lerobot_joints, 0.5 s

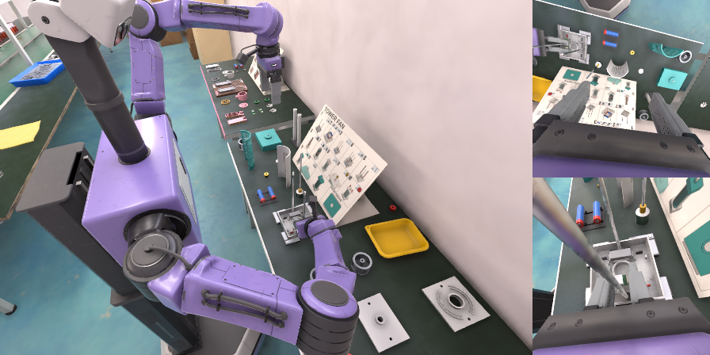R joints 90 42 56 103 139 24 -85, 456 -24 54, 2 77 -64, 100 -3 0, 25. L joints 170 25 22 98 3 -99 54, 457 236 421, 0 0 -100, 0 100 0, 94. Torso joints 727. Base. Camera 202 -530 812, 19 70 -69, 94 -33 -7
{"right_j1.pos": 89.8, "right_j2.pos": 41.6, "right_j3.pos": 56.1, "right_j4.pos": 102.8, "right_j5.pos": 138.9, "right_j6.pos": 24.2, "right_j7.pos": -84.7, "right_grip.pos": 27, "left_j1.pos": 169.7, "left_j2.pos": 25.4, "left_j3.pos": 22.4, "left_j4.pos": 98.4, "left_j5.pos": 2.6, "left_j6.pos": -98.7, "left_j7.pos": 54.3, "left_grip.pos": 100, "t1.pos": 726.8, "forward.pos": 0.0, "left.pos": 0.0, "turn_left.pos": 0.0}

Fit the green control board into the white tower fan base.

{"right_j1.pos": 86.4, "right_j2.pos": 41.6, "right_j3.pos": 57.7, "right_j4.pos": 100.0, "right_j5.pos": 138.8, "right_j6.pos": 25.4, "right_j7.pos": -87.6, "right_grip.pos": 16, "left_j1.pos": 169.6, "left_j2.pos": 25.3, "left_j3.pos": 22.4, "left_j4.pos": 98.4, "left_j5.pos": 2.7, "left_j6.pos": -98.7, "left_j7.pos": 54.3, "left_grip.pos": 100, "t1.pos": 726.7, "forward.pos": 0.0, "left.pos": 0.0, "turn_left.pos": 0.0}
